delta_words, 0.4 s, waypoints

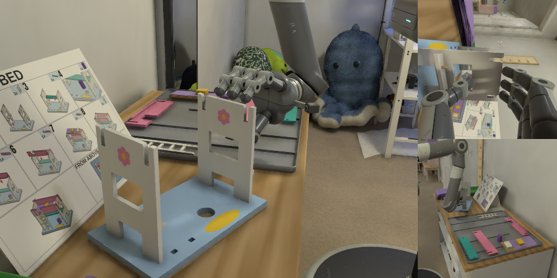R 53 251 731, -66 0 -75, 0 -100 0, 57, tips 0 -41 175, 30 39 178, 0 39 178, -30 39 178. Base. Camera 429, 0 39 92, 100 -1 0

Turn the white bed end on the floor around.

R right 9 away 10 tipaway 0t500500500i500500500m500500500r500501500
